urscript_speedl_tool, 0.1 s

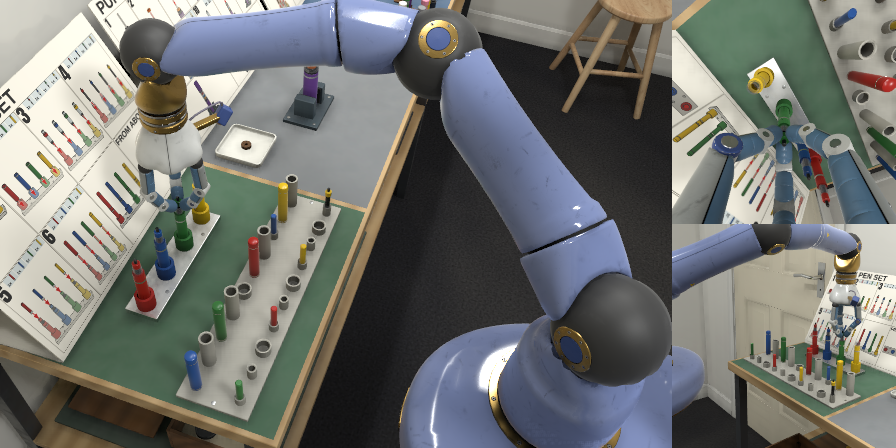R -181 686 631, 0 100 0, 21 0 -98, 5, tips 0 -11 146, 10 5 147, -9 5 147. Base. Camera 801, 6 75 66, 100 -7 0

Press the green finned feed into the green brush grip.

speedl(in_tool([-0.002, 0.004, 0.018, 0.00, 0.00, 0.00]), a=5)
rq_move(255)
set_thumb([0.000, 0.000, 0.000])
set_index([0.000, 0.000, 0.000])
set_middle([0.000, 0.000, 0.000])
set_base([0.000, 0.000, 0.00])
